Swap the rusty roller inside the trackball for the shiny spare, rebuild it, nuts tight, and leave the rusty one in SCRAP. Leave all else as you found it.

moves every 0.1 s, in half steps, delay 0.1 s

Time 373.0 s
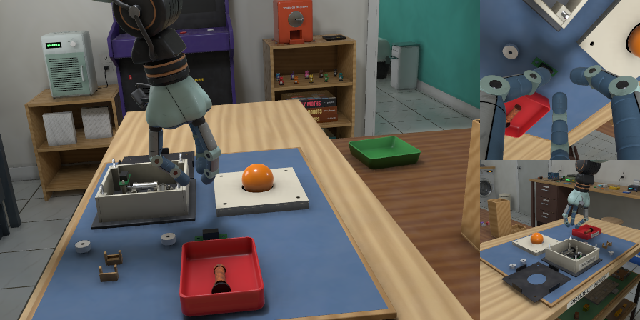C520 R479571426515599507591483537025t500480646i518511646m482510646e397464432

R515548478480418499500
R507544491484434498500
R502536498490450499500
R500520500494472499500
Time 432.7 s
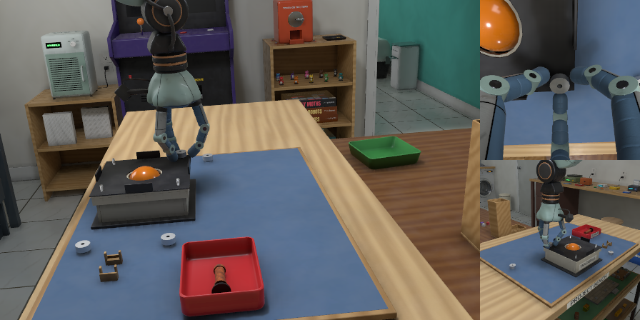C520 R466576471500600500539500592027t500479647i518510646m482511647e397465452

R500502500500392500500
R500500500500394500500
R500500500500392500500
R500500500500392500500
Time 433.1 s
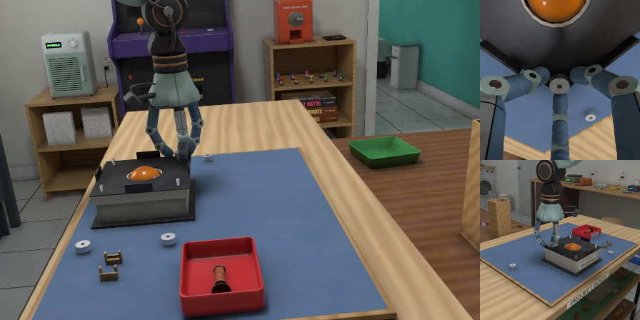C520 R466576471500600500460500592027t500479647i518510646m482511647e397465452

R500500500500392500500
R500500500500418500500
R500500500500460498500
hold
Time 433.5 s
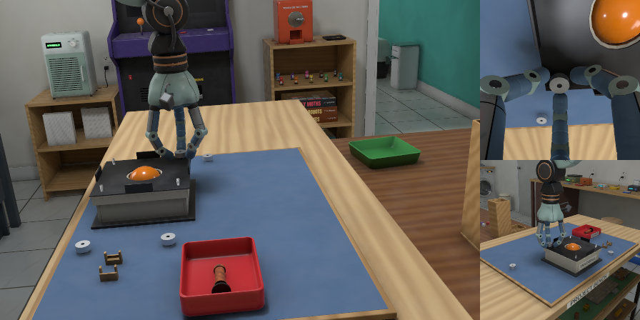C520 R466577471500600500411500546027t500479647i518510646m482511647e397465452

R500500500500500500500
hold
hold
Rt500505500i496498500m505497500
hold
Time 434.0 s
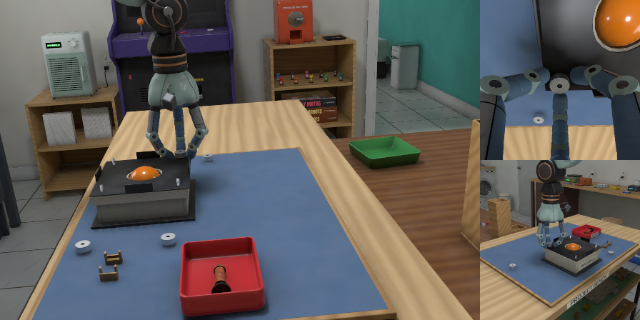C520 R466577471500600500411500545027t500479647i518510646m482511647e397465452

Rt500505500i496498500m505497500
Rt500500499i496498500m505497499
Rt500502499i499500500m502498499
Rt500506498i495497498m506496497
Rt500509496i491495495m510494494
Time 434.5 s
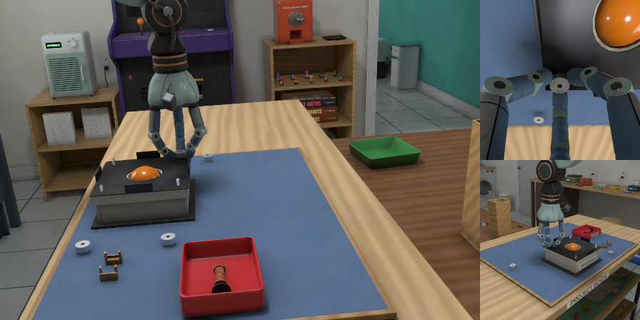C520 R466576471500600500411500545018t500482647i515509647m486508647e397465452

Rt500511495i489494493m512493493
R500500500500524500500i490494494
R500498500500568500500t500509496
R500498500500598500500
R500498500500606500500i489496495
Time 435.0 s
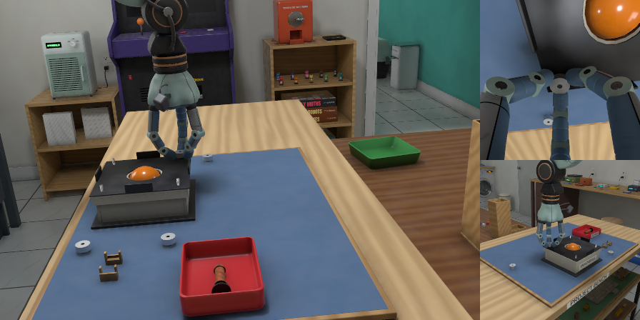C520 R466577471500600500424500565016t500484646i515507646m487508647e397465452

R500498500500606500500
R500498500500608500500
R500498500502608500500
R500498500502610500500
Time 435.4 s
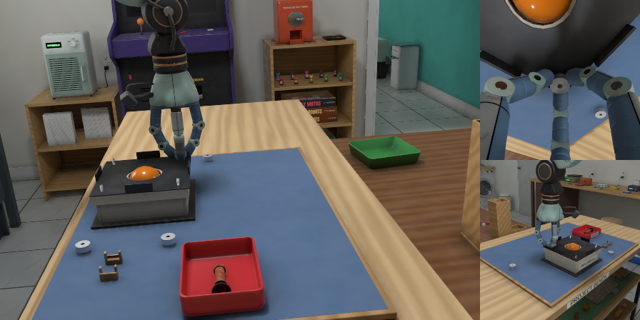C520 R466577471500600499494501600016t500484646i515507646m487509647e397465452

R500498500500610500500
R500498500500610500500
R500498500502608500500m510491494
R500498500502606500500
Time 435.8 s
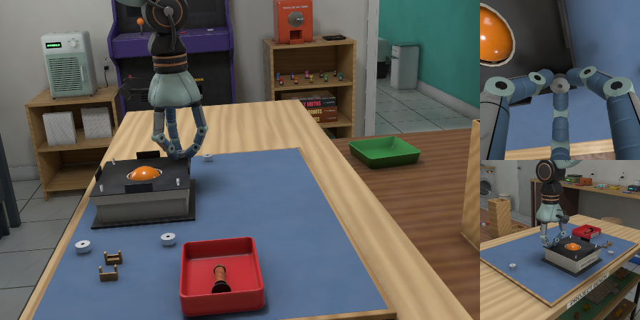C520 R466577471500600499570500572016t500484646i515507646m487509647e397465452

R500498500500608500500
R500498500500608500500
R500498500502608500500
R500498500502608500500
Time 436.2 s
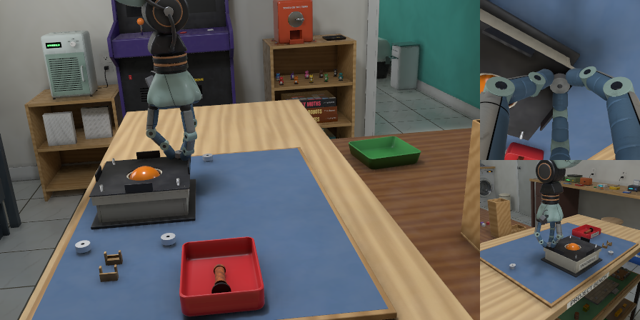C520 R466577471500600499600500499016t500484646i514507646m487508647e397465452

R500498500500608500500
R500498500500606500500i488497495
R500498500500608500500
R500498500502608500500
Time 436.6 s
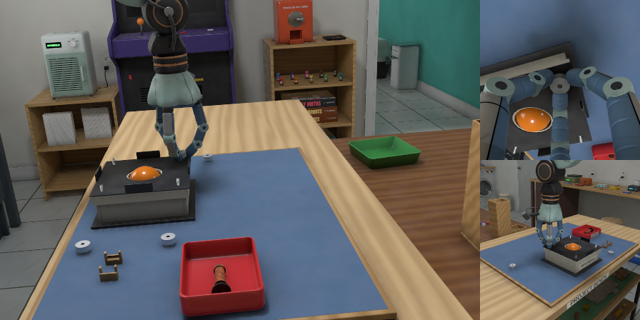C520 R466577471500600499567499426016t500484646i514508646m486508647e397465452

R498498500502608500500
R498498500500606500500
R500498500500608500500
R500498500500608500500
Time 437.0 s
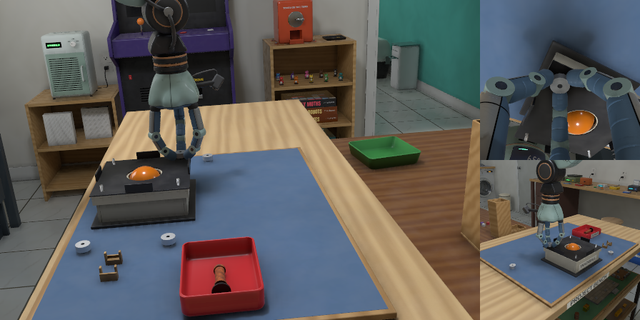C520 R466577471500600500492500400016t500484646i514509646m486508647e397465452

R498498500500608500500
R498498500500608500500i489495494
R500498500500584500500
R500498500500540500500
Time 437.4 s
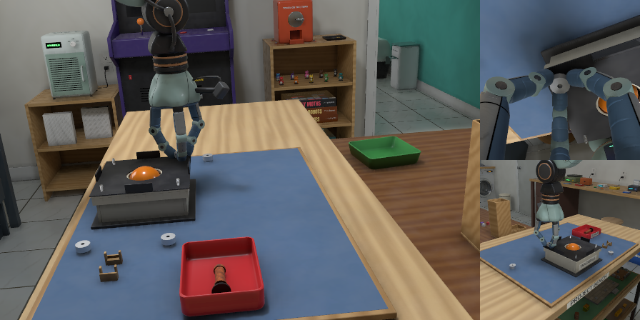C520 R466577471500600500422500438016t500484646i514508646m486508647e397465452

hold
hold
R498498502500500500500
hold
R500498500t500504498i494498497m506496497
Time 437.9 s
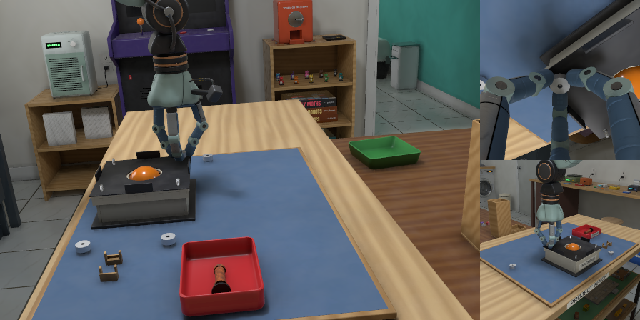C520 R466577471500600500412500453016t500484646i514508646m486508647e397465452

R500498500500496500500t500501500i499500500m500500501
R500498500500472500500t500498500i502501500m498501500
R500498500500430500500t500496500i503502500m496502500
R498500500500402500500
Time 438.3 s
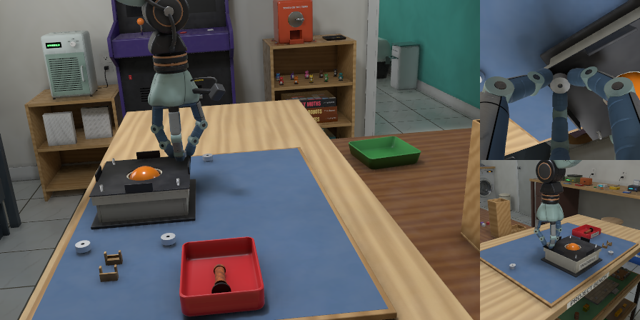C520 R466576471500600500421500439020t500482647i515509646m484509648e397465452

R498500500500394500500
R500500500500392500500
R500500500500392500500i501500500m499501499
R500500500500394500500
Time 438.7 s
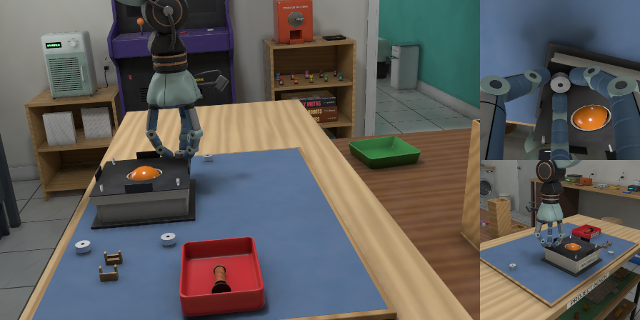C520 R466576471500600500489500401025t500479647i517510646m482510647e397465452

R500500500500392500500
R500500500500394500500t500499500
R500500500500392500500
R500500500500392500500
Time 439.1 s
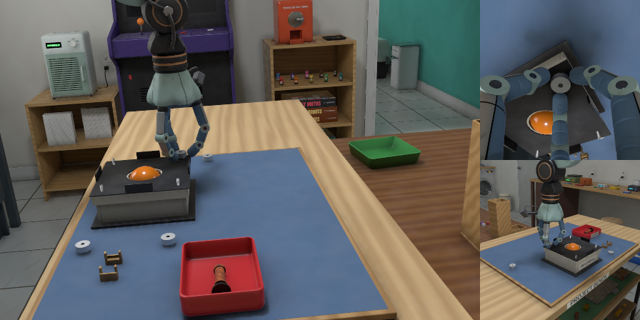C520 R466576471500600500564500423026t500479647i518510646m481511646e397465452

R500500500500392500500
R500500500500392500500
R500500500498394500500
R500500500498394500500
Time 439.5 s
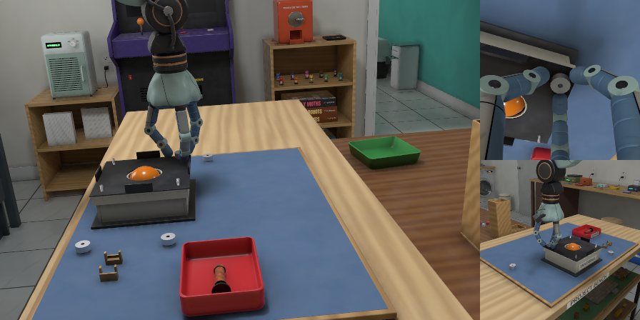C520 R466576471500600500600500495027t500478647i518510646m481511646e397465452

R500500500500392500500
R500500500500394500500
R500500500500392500500
R500500500500392500500
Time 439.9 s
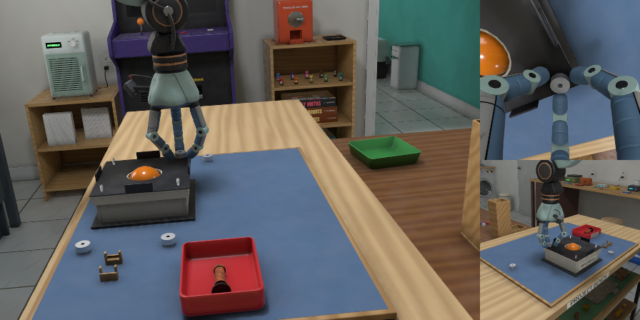C520 R466576471500600500572500569027t500478647i518510646m481511646e397465452

R500500500500392500500
R500500500500394500500
R500500500500392500500
R500500500498394500500
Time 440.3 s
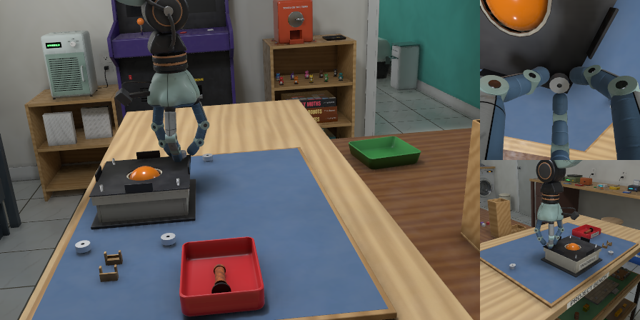C520 R466576471500600500499500600027t500478647i518510646m481511646e397465452

R500500500498394498500
R500500500500392500500
R500500500500392500500
R500502500500418500500
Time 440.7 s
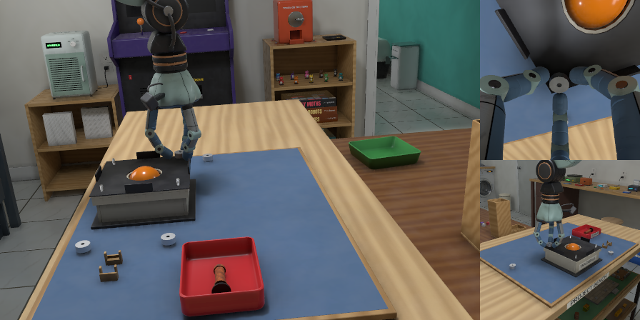C520 R466576471500600500426500568027t500478647i518510646m481511646e397465452

R500500500500460500500
hold
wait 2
Rt500505500i496498500m504498500
hold
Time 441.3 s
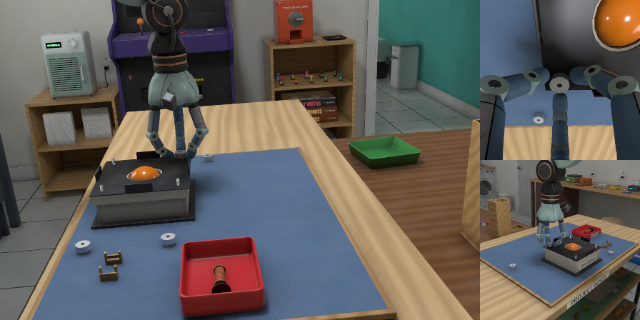C520 R466576471500600500411500545027t500478647i518510646m481511646e397465452

Rt500505500i496498500m504498500
Rt500505500i496498500m504498500
Rt500500499i500500499m504497500
Rt500504498i495497498m504497498
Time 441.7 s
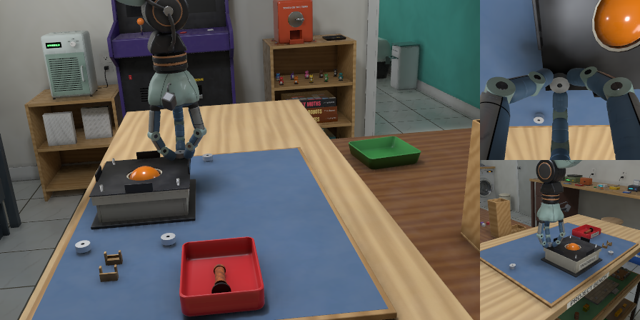C520 R466576471500600500411500545018t500483647i515509647m485509647e397465452

Rt500513493i485491491m514492491
Rt500517492i480488488m518489488
R500500500500524500500m517490489
R500500500500568500500i482489489
R500500500500596500500
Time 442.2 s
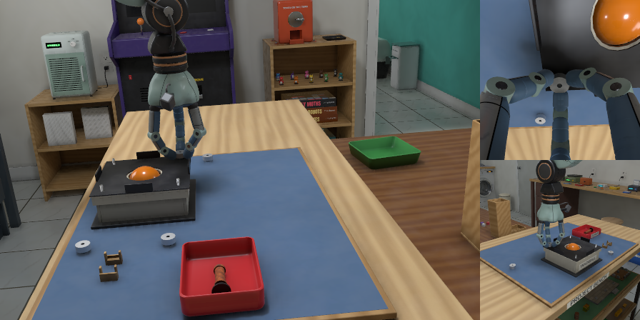C520 R466577471500600500414500552015t500484646i513508646m487509646e397465452

R500500500500606500500t500516492i481488488m517488489
R500500500500608500500t500518491i479487486m519486487
R500500500500608500500t500520489i477486484m521485485
R500500500502610500500t500521488i476485482m522484483
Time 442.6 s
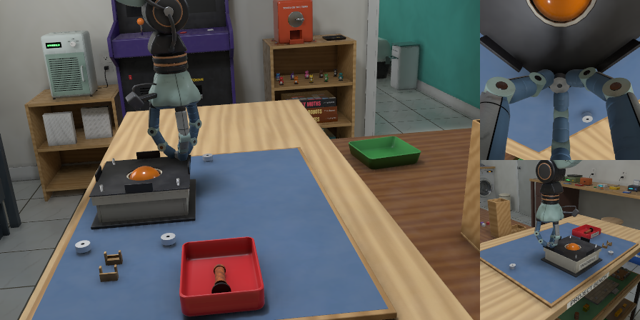C520 R466577471500600499474501597015t500484646i513508646m488509646e397465452

R500500500502608500500
R500498500500608500500i476485483
R500498500500608500500
R500500500500606500500
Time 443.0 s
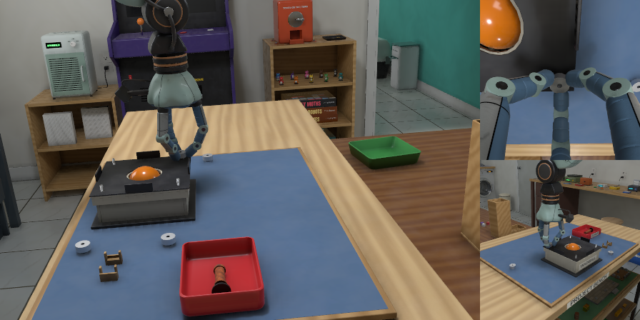C520 R466577471500600499554500584014t500485646i513508646m488509645e397465452

R500500500502608500500
R498498500502608500500
R498498500500608500500
R500500500500608500500
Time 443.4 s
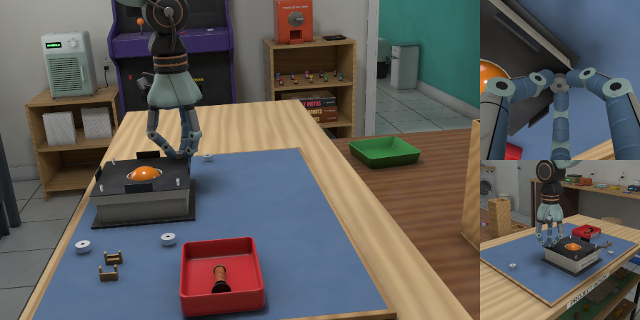C520 R466577471500600500598500519014t500485646i513508646m488509645e397465452

R498500500500608500500
R498500500500610500500m521483483
R500500500500608500500
R500500500502608500500
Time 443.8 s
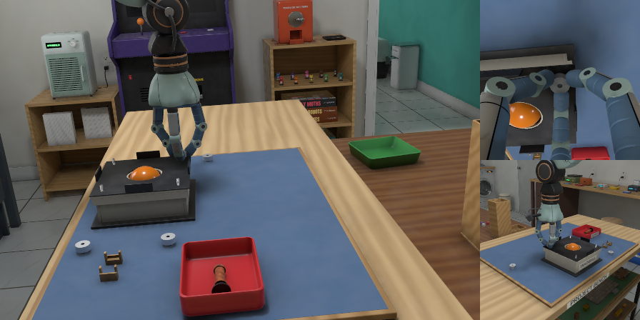C520 R466577471500600499581500441014t500485646i513508646m488509645e397465452

R498500500502608498500
R498500502500608500500
R500500502500608500500t500518490i479486486m518484487
R500500502500608500500t500520489i477486484m519482485
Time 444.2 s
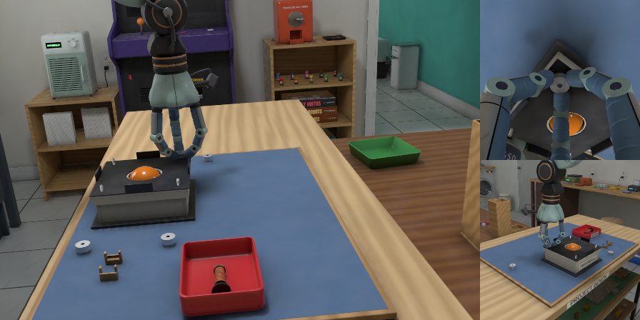C520 R466577471500600500513500401014t500485646i513507646m488509645e397465452

R500500502500606500500t500521488i476486483m520481484
R500500502500608500500i475486483
R500500500500610500500m519480484
R502500500500584500500
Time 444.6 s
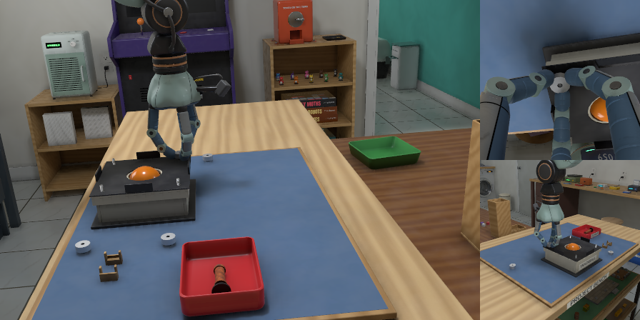C520 R466577471500600500436500423014t500485646i515506646m489510645e397465452

R502500500500542500500i473489483m516479485
hold
Ri472491483m515477485
hold
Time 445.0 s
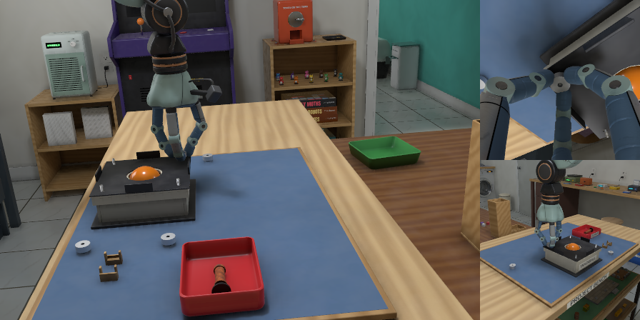C520 R466577471500600500412500452015t500484646i515505646m491511645e397465452

Rt500511495i485495493m510489493
Rt500499500i500499500m501500500
Rt500498500i502501500m498501500
Rt500496500i503502500m496501500
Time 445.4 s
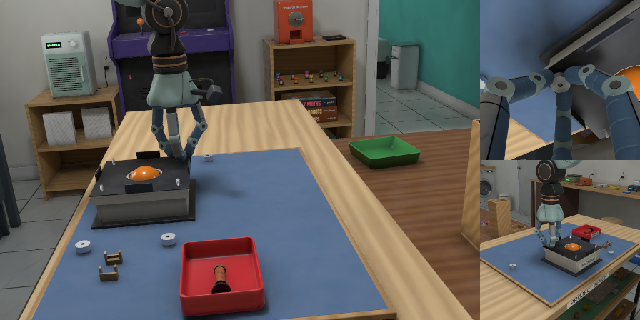C520 R466577471500600500412500452016t500484646i516505646m490512645e397465452

Rt500494500i505504500m493501500
Rt500494500i504505500m491500500
Rt500497500m493500501
Rt500499500i500503500m496499501
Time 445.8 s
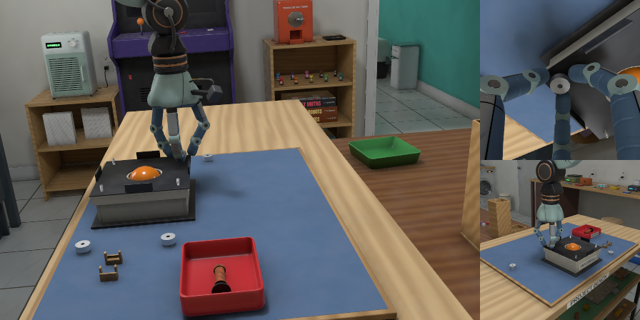C520 R466577471500600499412500452028t500477647i520509646m484513646e397465452

R500492500
R500476500
R500474500
R500486500
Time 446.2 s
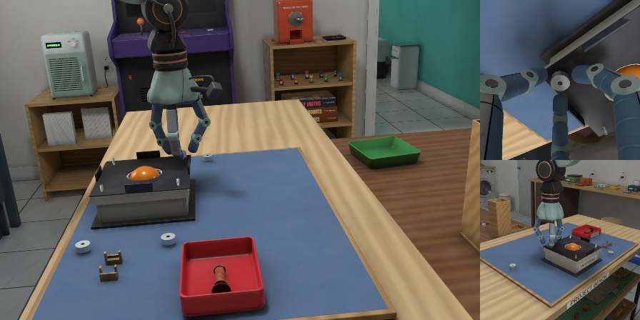C520 R466574471500600499412500452031t500476647i521511646m480512646e396464452

hold
hold
hold
R498486502500496500500
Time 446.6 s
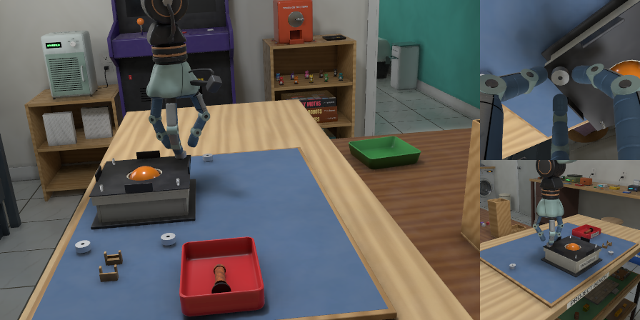C520 R466573471500600499412500452031t500476647i521511646m480512646e395464451

R501472506500486500500
R504476516500466500500
R507492525500448500500
R508498529500442500500
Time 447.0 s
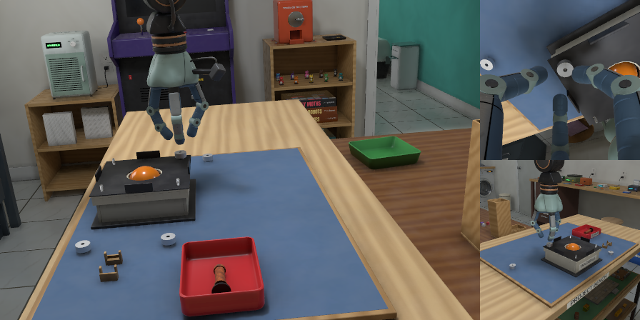C520 R467568473500600500422500437031t500476647i521511646m480512646e394463452

R508498529500440500500
R508498529500438500500
R508500529500438500500
R508500531500436500500
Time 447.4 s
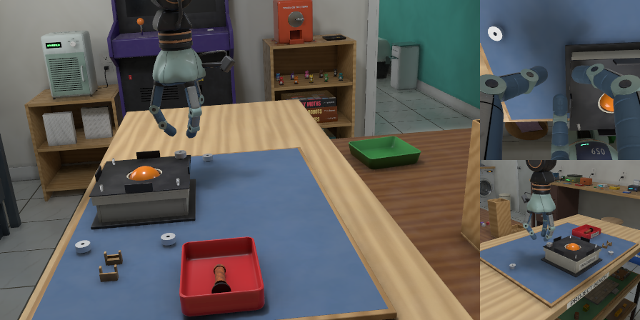C520 R469568480500600500459500409031t500476647i521511646m479512646e396465455

R508500535500428500500
R511500541500414500500
R512502547500402500500
R512502551500398500500
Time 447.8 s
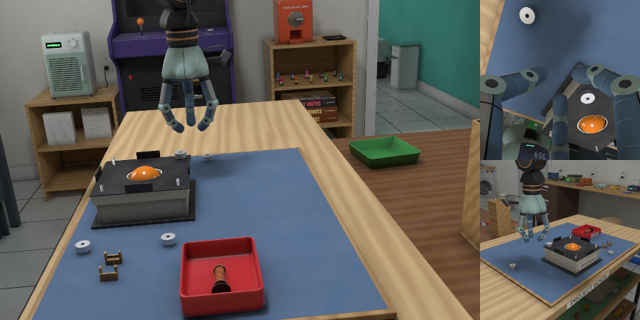C520 R471568488500600499518499402031t500476647i521512646m479512646e398468458

R512504551500396500500
R514510551500394500500
R512518545500396500500
R511530537500396500500
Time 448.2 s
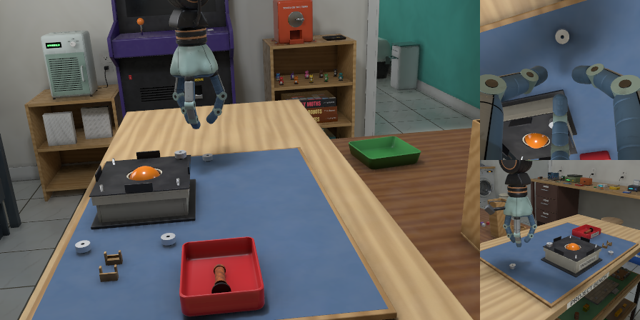C520 R474570499500600499582499443031t500476647i521512646m479512646e401474464

R508538529500394500500
R504546520502394500500
R503550510502402500500
R500544502500428500500
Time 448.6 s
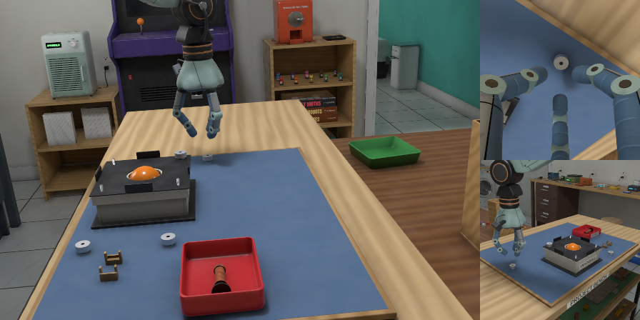C520 R475579505500600500598500519031t500476647i521512646m479512646e404480468

R500534500500456500500
R500520500500480500500
hold
hold
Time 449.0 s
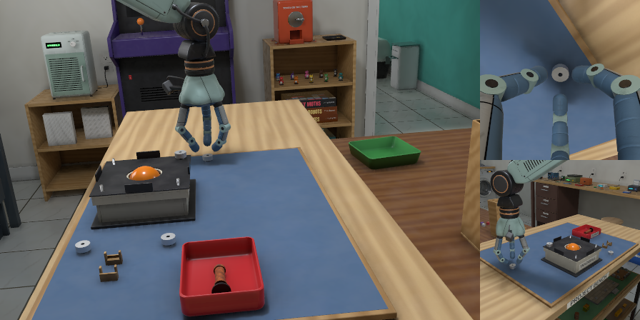C520 R476585505500600499589500547031t500476647i521512646m479512646e406484469

hold
R500512500
R500524500
R500528500
R500524500
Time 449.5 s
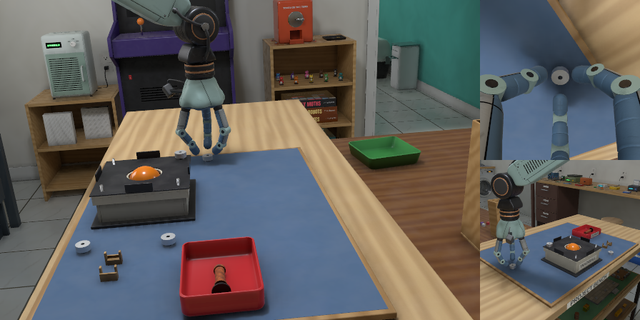C520 R475587505500600500589500546031t500476647i521512646m479512646e407485470

R500514500
hold
hold
Rt500505500i496498500m504497500
hold
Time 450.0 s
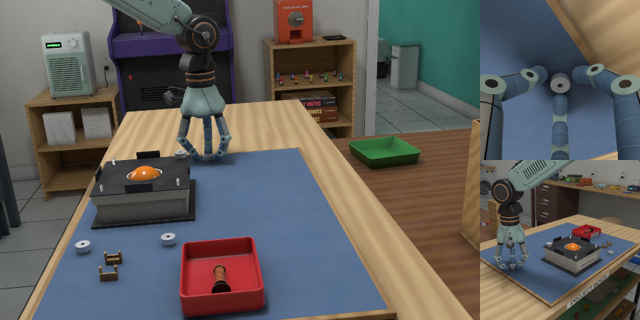C520 R475591505500600500589500546031t500476647i521512646m479512646e408486470

Rt500505500i496498500m504497500
Rt500505500i496498500m504498500
Rt500505500i496498500m504498500
Rt500505500i496498500m505498500
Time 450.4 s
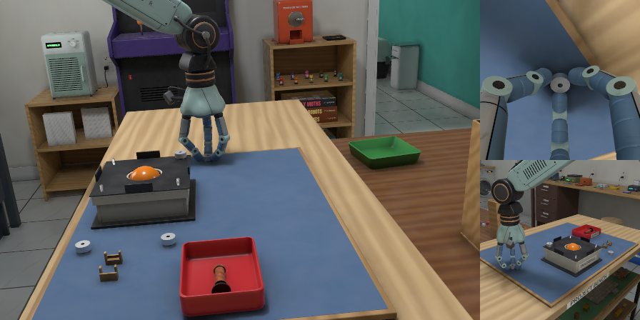C520 R475591505500600500589500546020t500482647i516509646m484509647e408486470

Rt500502499i498499499m503499499
Rt500504497i494496496m507496496
Rt500507496i490494494m510493494
Rt500508496i489494494m511493494
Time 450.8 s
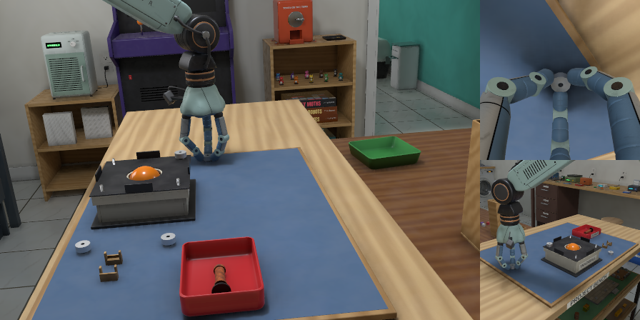C520 R475591505500600500589500546017t500484647i515508647m485509647e408486470

R500496500500498500500
R500482500500496500500
R500462500500488500500m511494494
R500438500500454500500i490496496
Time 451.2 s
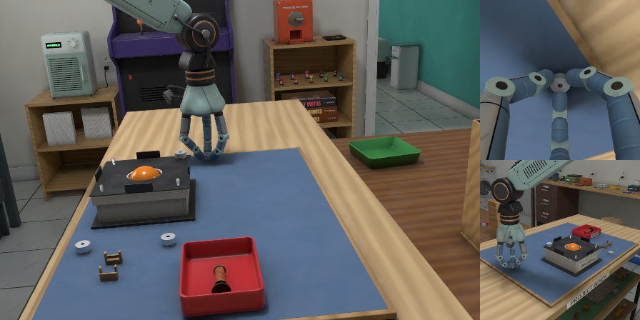C520 R476589505500600499588500548016t500484646i514508646m486508647e407486470

R498424496500418500500
R484420484500400500500
R468428470500394500500
R452452456498394500500
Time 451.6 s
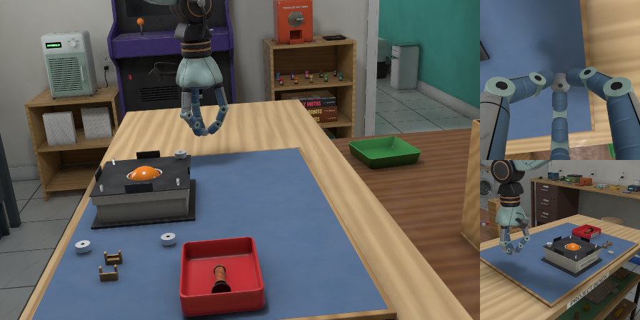C520 R474574504500600500552500585016t500485646i514508646m486508646e403477467

R439476445498394500500
R434492440498392500500
R434498438498392500500
R434500440498398502500
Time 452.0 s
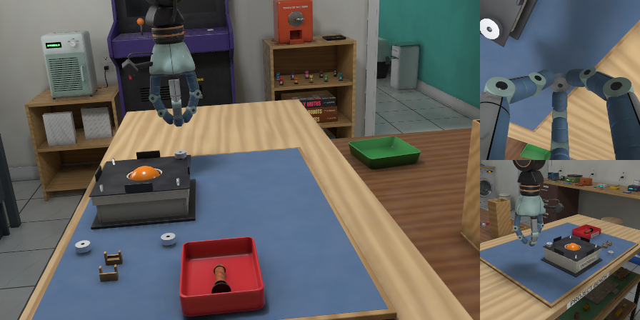C520 R462567492501600500474501597016t500485646i514508646m486508646e392463459

R438500443498404502500
R448500452498416500500
R457500461498432500500
R468500470498446502500
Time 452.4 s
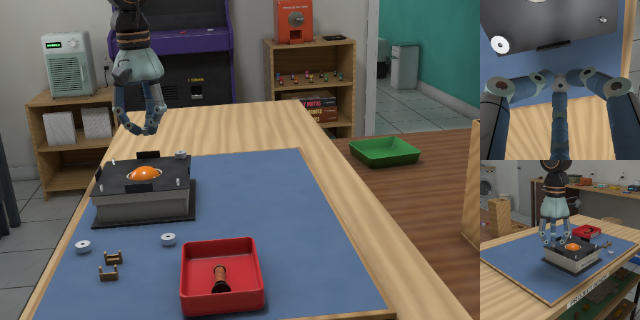C520 R448567480501600500417501556016t500485646i514508646m486508646e383454453

R475500475500458502500
R477500479500462500500
R477500479498464500500
R477502479498464500500
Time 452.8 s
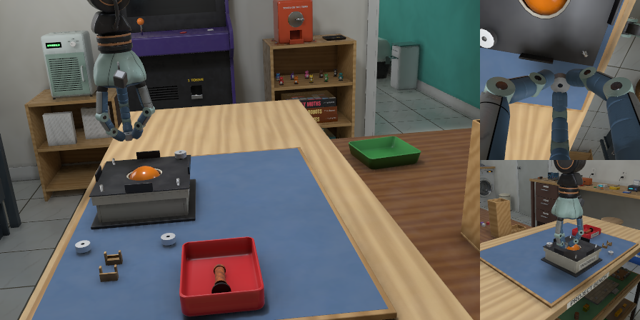C520 R442567474501600500403501523016t500485646i514508646m486508646e378451450

R477504479500464502500
R479504480500466502500
R482508484500468500500
R489506491500480500500
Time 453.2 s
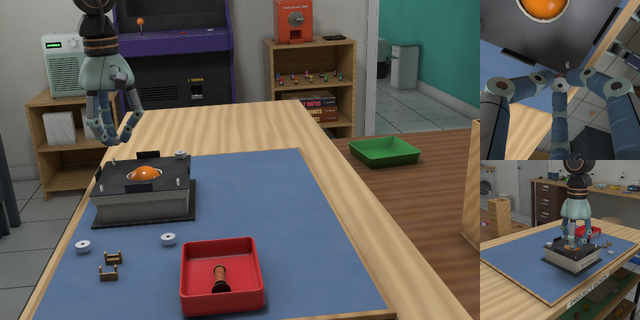C520 R437568470500600500400500496016t500485646i514508646m486508646e375449447

hold
hold
hold
R500508498
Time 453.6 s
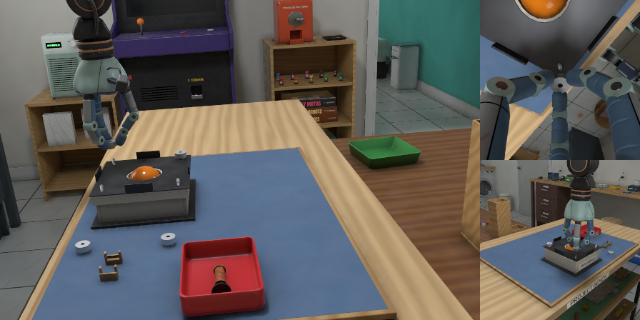C520 R435569469500600500401500487016t500485646i514508646m486508646e374448447

R502514498
R502518500
R500518500
R500514500
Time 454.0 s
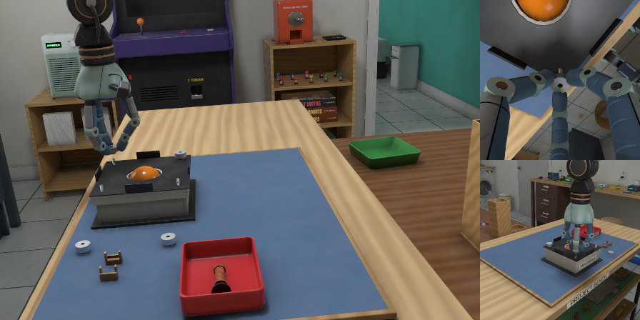C520 R436572468500600500401500487016t500485646i514508646m486508646e376449447

R500510500
R500508500
R500506500
R500504500
